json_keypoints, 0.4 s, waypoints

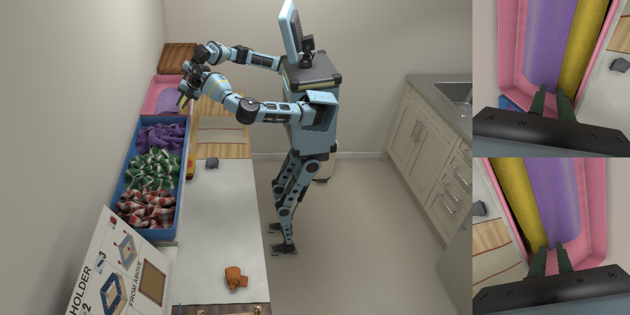R 650 -126 465, 52 1 -85, 85 -2 52, 20. L 652 104 465, 53 0 -85, -85 1 -53, 22. Base. Camera 465 1656 1348, -5 -78 -62, -100 5 2
{"right": {"points": [587.5, -127.0, 567.2, 632.7, -125.3, 454.2, 667.0, -126.2, 475.1]}, "left": {"points": [588.1, 104.9, 566.6, 634.6, 104.6, 454.1, 669.7, 104.0, 476.3]}, "base": [0.0, 0.0, 0.000]}

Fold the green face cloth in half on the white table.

{"right": {"points": [576.6, -126.2, 602.7, 619.2, -125.0, 487.9, 660.6, -126.0, 513.6]}, "left": {"points": [576.9, 105.6, 601.0, 621.4, 104.8, 486.9, 662.5, 104.7, 513.4]}, "base": [0.0, 0.1, 0.000]}
